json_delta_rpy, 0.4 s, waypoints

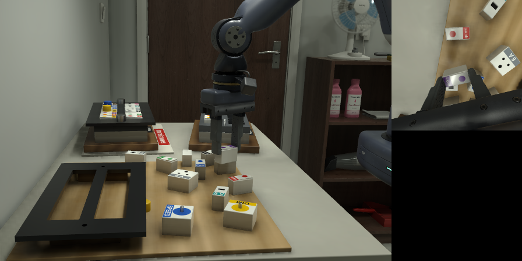R 511 24 82, 0 0 -100, 85 53 0, 44. Base. Camera 664 823 308, -11 -97 -23, -99 10 2

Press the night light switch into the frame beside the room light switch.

{"arm": {"position": {"x": -4.8, "y": -59.6, "z": 68.1}, "rotation": {"roll": 0.1, "pitch": 0.1, "yaw": -7.3}, "grip": 0.31}, "base": {"forward": -0.1, "left": 0.1, "turn_left": 0.0}}
